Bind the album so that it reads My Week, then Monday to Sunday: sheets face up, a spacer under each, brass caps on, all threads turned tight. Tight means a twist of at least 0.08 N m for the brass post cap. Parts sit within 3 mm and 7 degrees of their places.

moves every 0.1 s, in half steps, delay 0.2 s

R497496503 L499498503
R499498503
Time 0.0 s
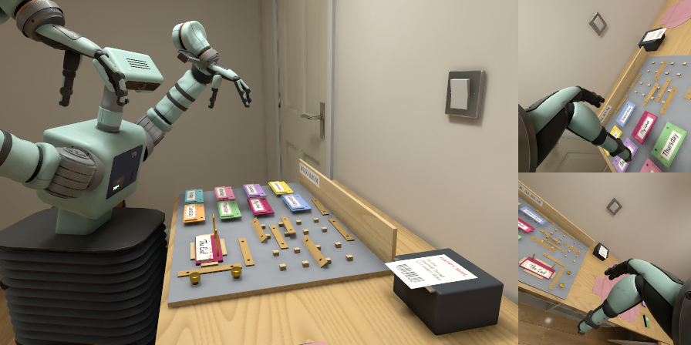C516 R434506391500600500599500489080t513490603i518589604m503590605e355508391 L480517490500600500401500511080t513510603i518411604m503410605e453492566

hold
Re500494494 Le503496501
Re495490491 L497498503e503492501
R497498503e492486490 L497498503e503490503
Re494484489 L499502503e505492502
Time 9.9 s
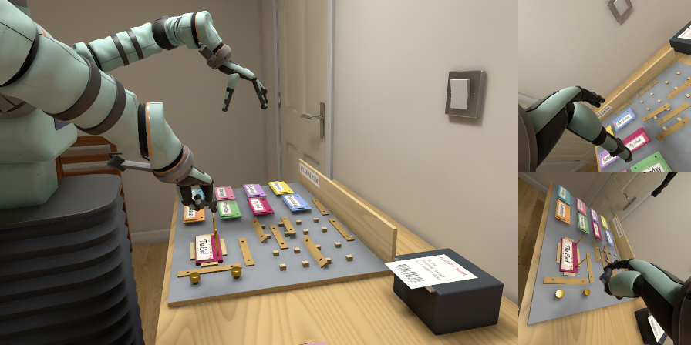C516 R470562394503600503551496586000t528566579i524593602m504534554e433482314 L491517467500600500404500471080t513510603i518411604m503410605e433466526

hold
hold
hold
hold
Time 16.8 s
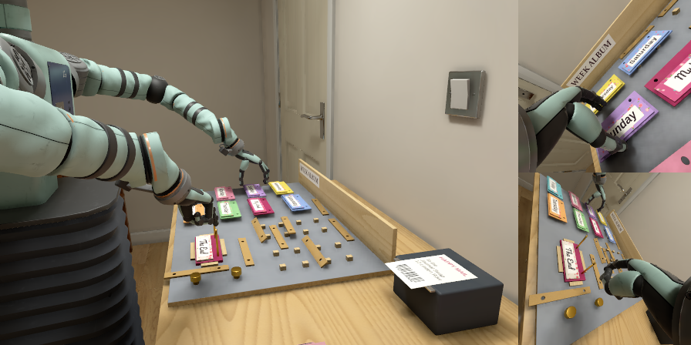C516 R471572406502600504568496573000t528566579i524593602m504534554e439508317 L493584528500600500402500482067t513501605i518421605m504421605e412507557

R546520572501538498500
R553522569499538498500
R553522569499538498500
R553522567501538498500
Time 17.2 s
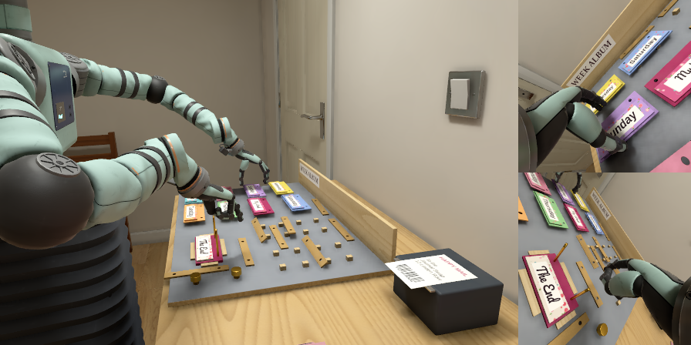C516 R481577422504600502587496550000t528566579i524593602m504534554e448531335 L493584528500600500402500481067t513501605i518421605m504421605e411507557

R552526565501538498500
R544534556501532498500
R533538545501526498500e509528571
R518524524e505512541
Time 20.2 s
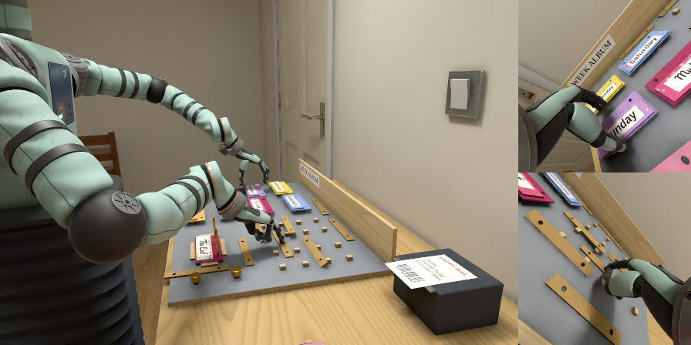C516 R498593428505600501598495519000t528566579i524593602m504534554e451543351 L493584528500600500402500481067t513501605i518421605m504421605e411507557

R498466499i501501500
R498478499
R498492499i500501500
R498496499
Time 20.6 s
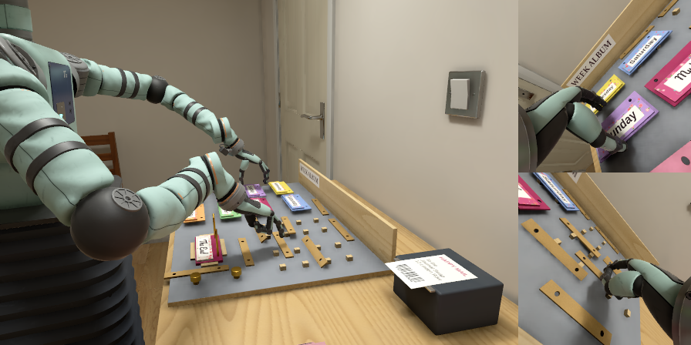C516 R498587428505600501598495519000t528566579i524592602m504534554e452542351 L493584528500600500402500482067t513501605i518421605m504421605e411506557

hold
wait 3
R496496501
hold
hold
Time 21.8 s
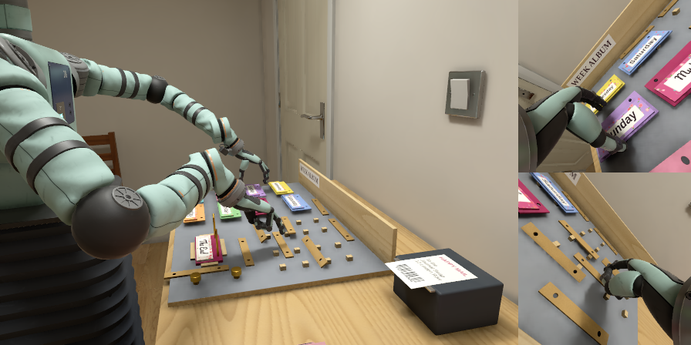C516 R500586428505600501598495519000t528566579i524592602m504534554e454541352 L493584528500600500402500482067t513501605i518421605m504421605e411507557

R581498507e534476533
R585500508e535476537
R587500508e533480545
R587500508e529482550
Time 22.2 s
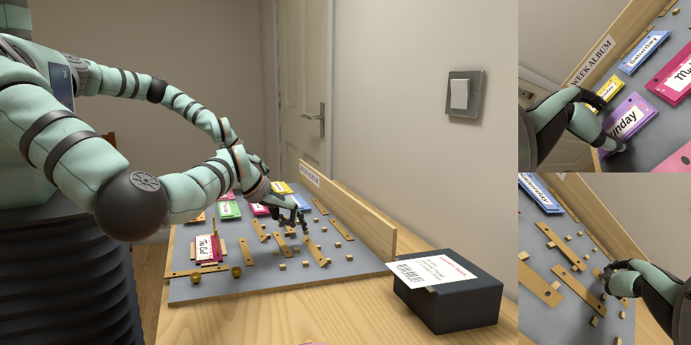C516 R516586430505600501598495519000t528566579i524592602m504534554e461536358 L493584528500600500402500482067t513501605i518421605m504421605e411506557

R577500508e525482549
R561500505
R535498502
hold
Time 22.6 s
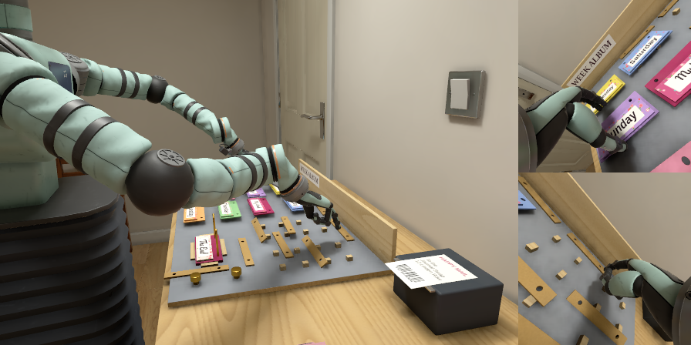C516 R535587432504600501598496519000t528566579i524592602m504534554e466532368 L493584528500600500402500481067t513501605i518421605m504421605e411506557

hold
R496496499
R498498499
R498510499
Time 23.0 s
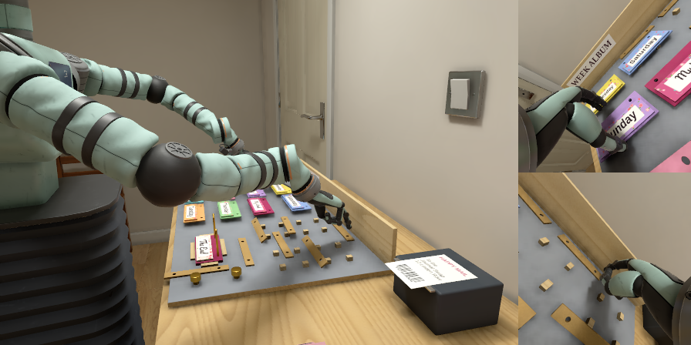C516 R537587432505600501598495519000t528566579i524592602m504534554e466532369 L493584528500600500402500482067t513501605i518421605m504421605e411506557

R498522499
R498522499
R498516499
R498510499
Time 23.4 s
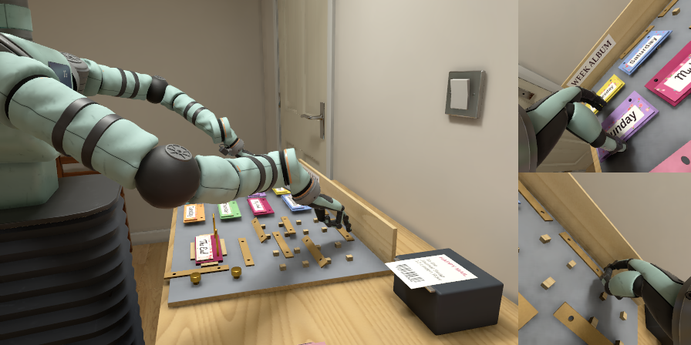C516 R538591432505600501598495519000t528566579i524592602m504534554e466534370 L493584528500600500402500482067t513501605i518421605m504421605e411506557

R496506501
R490502512
R480498519
R468498503i501499500
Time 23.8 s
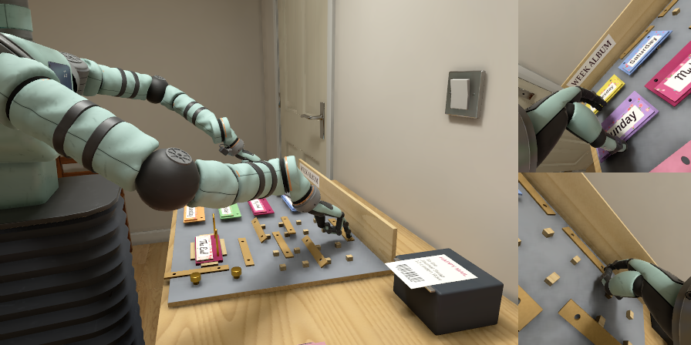C516 R537593433505600501598495519000t528566579i524593602m504534554e465535372 L493584528500600500402500482067t513501605i518421605m504421605e411506557

R458498480
R454498466
R455498462e483504451
R462498466e486500461
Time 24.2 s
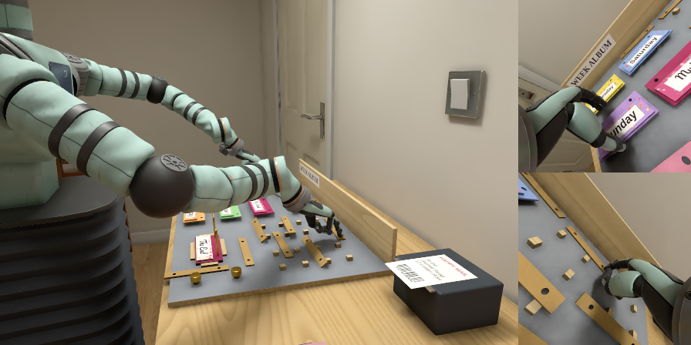C516 R529593431505600501598494519000t528566579i525593601m504534554e462537364 L493584528500600500402500482067t513501605i518421605m504421605e411506557

R470498475e489500472
R481498486
R493496496i499498501
R498488499
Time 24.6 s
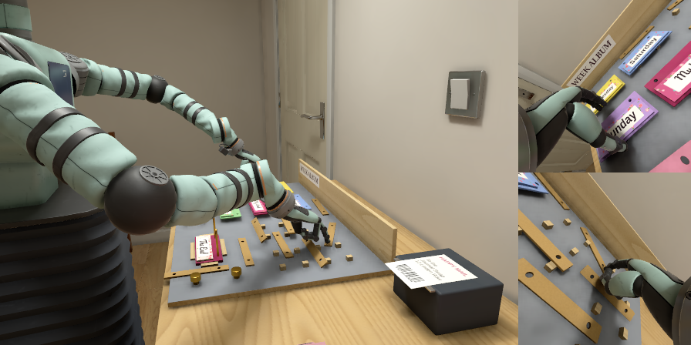C516 R522593425505600501598494519000t528566579i525593601m504534554e459537357 L493584528500600500402500482067t513501605i518421605m504421605e411506557

R498478499
R498468499i500500501
R498466499i500501500
R500478500
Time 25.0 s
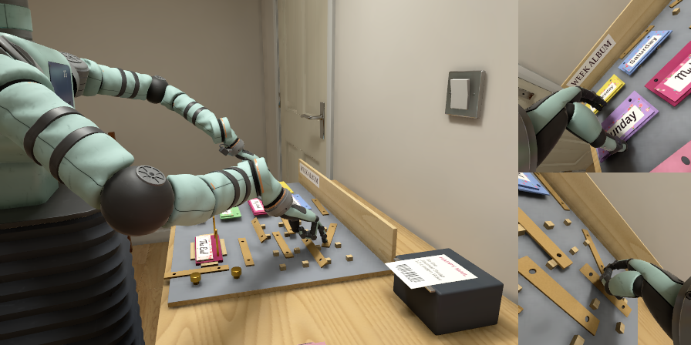C516 R522590425505600501598495519000t528566579i524592603m504534554e460536356 L493584528500600500402500482067t513501605i518421605m504421605e411506557

Ri500501499
R498496499i500500499
hold
hold
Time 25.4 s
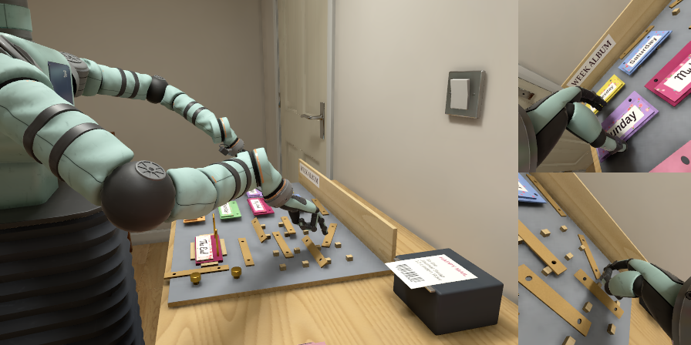C516 R522587425505600501598495519000t528566579i524592602m504534554e460535356 L493584528500600500402500482067t513501605i518421605m504421605e411506557

Rt500494507i499500501
Rt498476521i495499502m501501503
Rt492446527i492498502m501501505
Rt489436518i493497501m501502507
Rt488449506i494497501
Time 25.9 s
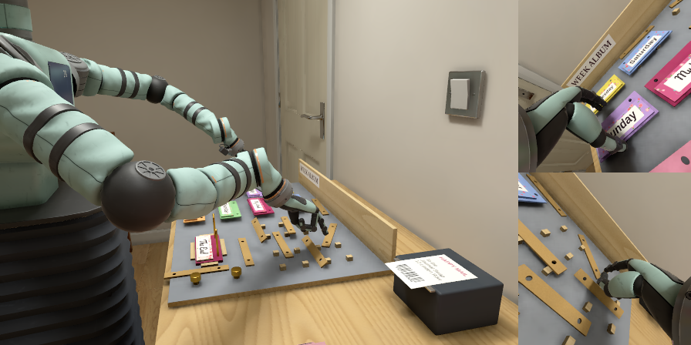C516 R522587425505600501598495519006t526544599i519592603m505534556e460535356 L493584528500600500402500482067t513501605i518421605m504421605e411506557

Rt491468496m500502504
hold
Rt498493498
Rt499504501i499497501
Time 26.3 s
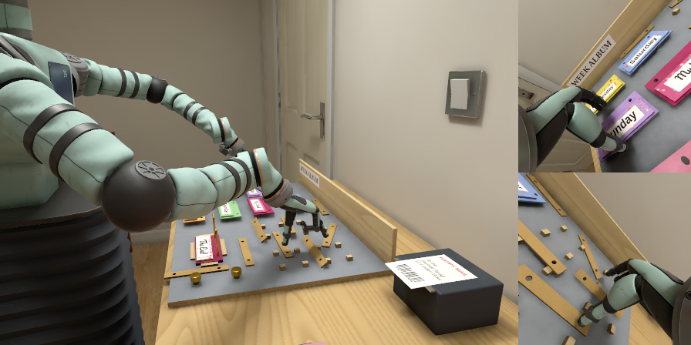C516 R522587425505600501598495519058t514492604i514589604m505536562e460535356 L493584528500600500402500482067t513501605i518421605m504421605e411506557

R495496503t500509499i499492501
R493494504498500499500t500513494i499489496
R491492504t500512488i500488491
R491492504t500510488i500489487
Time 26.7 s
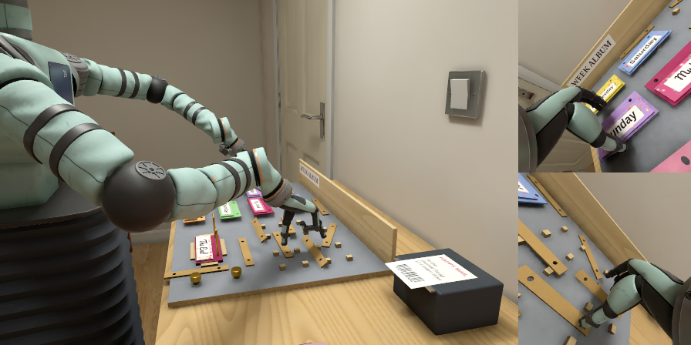C516 R521587426505600500598495519042t513502601i513578603m505537562e460535356 L493584528500600500402500482067t513501605i518421605m504421605e411506557

R490494505t500511491i500490490
R489496509498500501500t501511496i501490495
R485500510t501509498i501490498
R482502511498500499500t501505500i501495500
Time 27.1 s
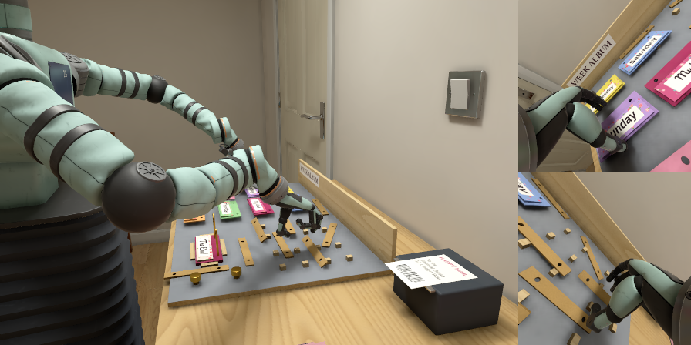C516 R520586427505600499598495519025t513514591i513566592m505537562e460536357 L493584528500600500402500482067t513501605i518421605m504421605e411506557

R482504513496500499500t500502500i500496500
R482504513t499500500i500498500
R480502513498500501500t500500499
R482502513t500498500
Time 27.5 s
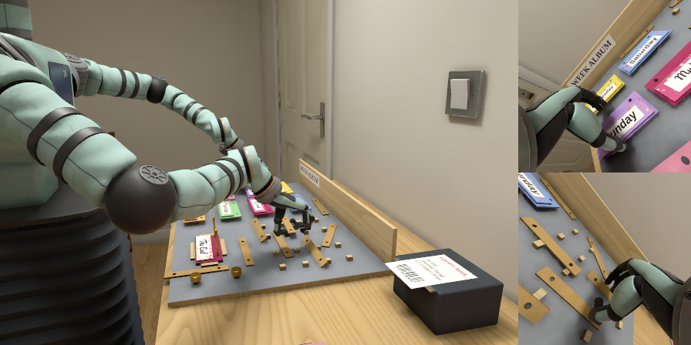C516 R516587430505600497598496519017t514519591i514559592m505537562e459538359 L493584528500600500402500482067t513501605i518421605m504421605e411506557

R484502512498500501500t500502499i500497499m500500499
R483502510t500501500i500499500m500499500
R482502511498500499500i500501500m500500501
R485502510498500499500m500500501
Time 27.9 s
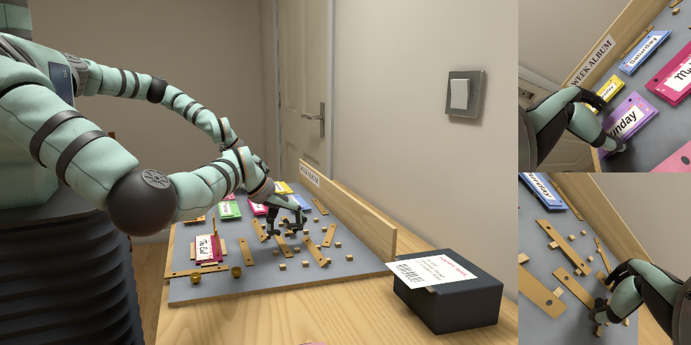C516 R512589433504600496598497519015t514519590i514557591m505536562e459540361 L493584528500600500402500482067t513501605i518421605m504421605e411506557

R490500505
hold
R498498499
hold
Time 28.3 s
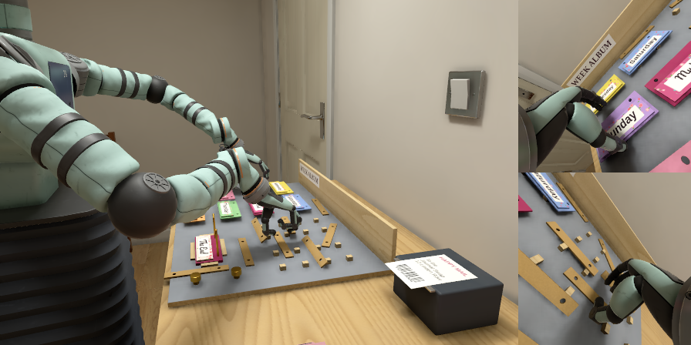C516 R511589435504600495598497519016t514519590i514559591m505536563e458541362 L493584528500600500402500482067t513501605i518421605m504421605e411506557

R498500499
R498510499e505496504
R499522498e503500505
R499522498500498500500
R498518499
R498512499500500500500
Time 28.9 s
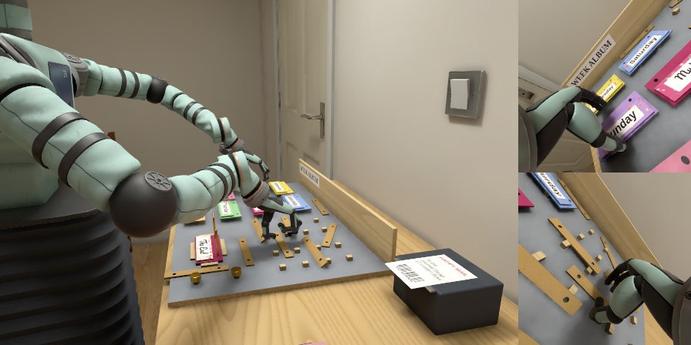C516 R511593434504600494598497519016t514519590i514559591m505536563e458541363 L493584528500600500402500482067t513501605i518421605m504421605e411506557

R498506499
hold
hold
Rt501505500i501495500
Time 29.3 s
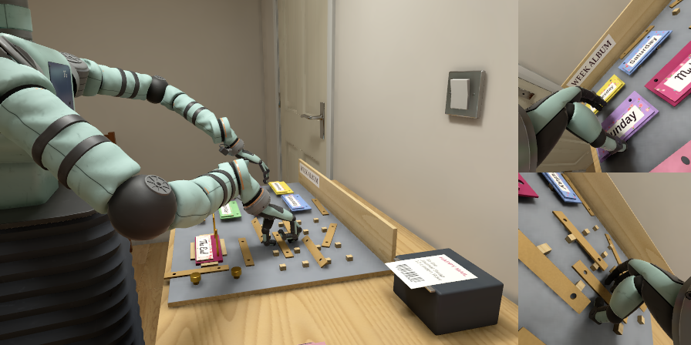C516 R511596435504600494598497520016t514519590i514559591m505536563e458542363 L493584528500600500402500482067t513501605i518421605m504421605e411506557

hold
hold
Ri500496500
Ri500496500
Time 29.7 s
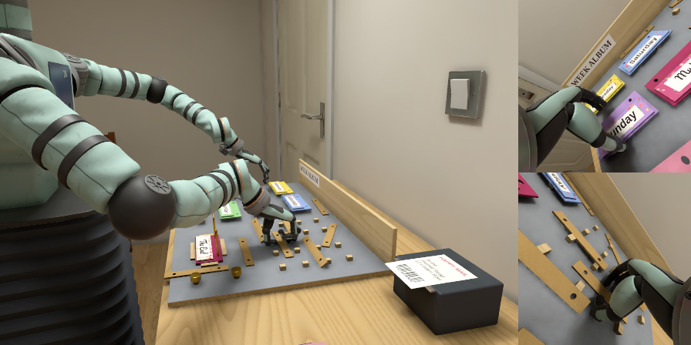C516 R511596435504600494598497520010t514523590i515555591m505536563e458542363 L493584528500600500402500482067t513501605i518421605m504421605e411506557

Rt500502500i500496500
Rt500503500i500496500
Rt500500499i500499500m500500499
Rt500502499i500497499m500500498
Rm500500497
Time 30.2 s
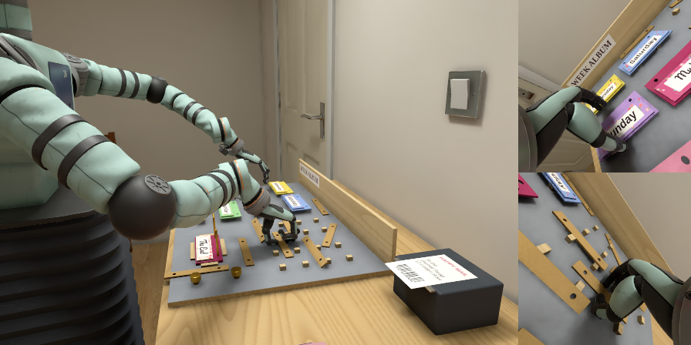C516 R511596435504600494598497520007t514525590i515551591m505536561e458542363 L493584528500600500402500482067t513501605i518421605m504421605e411506557

R498492499t500504499m500500497
R496480499i501496499m500500497
R491462495t501504499i501495498m500500497
R481446488t501505498
R464442479501500502500t501506498i501494497m500500497
